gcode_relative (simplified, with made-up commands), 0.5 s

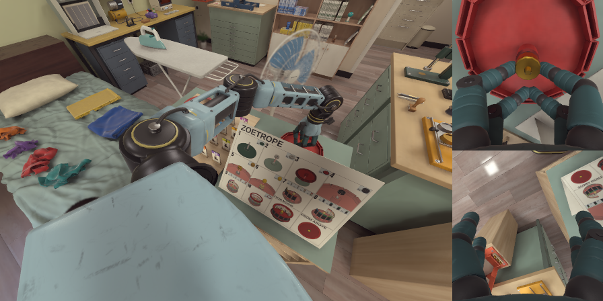R 418 -216 355, 0 0 -100, 0 100 0, 112, tips 19 -66 131, 19 66 131, -19 66 131, -19 -66 131. L 593 252 101, -1 0 -100, -36 -93 0, 21, tips 18 19 130, 19 -18 130, -19 -3 129, -19 7 129. Base. Head 59 54. Camera 93 62 623, 30 50 -81, 85 -52 0

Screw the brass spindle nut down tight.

T1 G91 G1 X0.1 Y-0.3 Z-0.1
T2 G91 G1 X3.6 Y5.2 Z-0.1 A-0.1 B0.1 C-21.1 S6.0
